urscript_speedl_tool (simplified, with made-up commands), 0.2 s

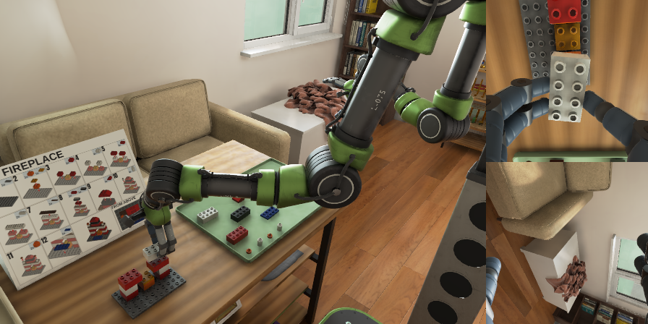R 382 482 1389, -45 50 74, -34 -86 38, 126, tips 0 -75 146, 12 74 147, -12 74 147. L -183 647 690, 3 100 -4, -62 4 79, 25, tips 0 21 144, 12 -21 146, -12 -22 146. Base. Camera 751, 2 50 87, 100 -4 0

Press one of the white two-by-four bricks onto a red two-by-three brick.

right: speedl(in_tool([0.000, 0.000, 0.000, 0.00, 0.00, 0.00]), a=5)
right: rq_move(0)
right: set_thumb([0.000, 0.000, 0.000])
right: set_index([0.000, 0.000, 0.000])
right: set_middle([0.000, 0.000, 0.000])
left: speedl(in_tool([0.024, 0.002, 0.024, 0.01, -0.01, -0.32]), a=5)
left: rq_move(234)
left: set_thumb([0.000, 0.000, 0.000])
left: set_index([0.000, 0.000, 0.000])
left: set_middle([0.000, 0.000, 0.000])
set_base([0.000, 0.000, 0.00])
